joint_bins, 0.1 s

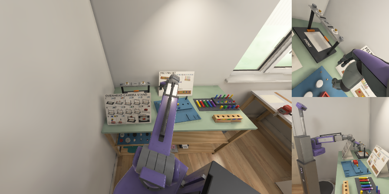R joints 67 96 97 26 -69 -46, 384 -562 1041, 1 0 -100, 91 -42 0, 47, tips 16 16 122, 24 78 123, 6 78 123, -9 31 77, -18 32 69. Torso joints 683. Base. Head -49 44. Camera 9 107 1667, 48 -54 -69, -75 -66 0

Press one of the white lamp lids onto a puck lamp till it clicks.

130 121 129 132 130 116 136 128 128 128 128 128 128 128 128 128 128 128 129 128 128 128 128 128 128 128 128 128
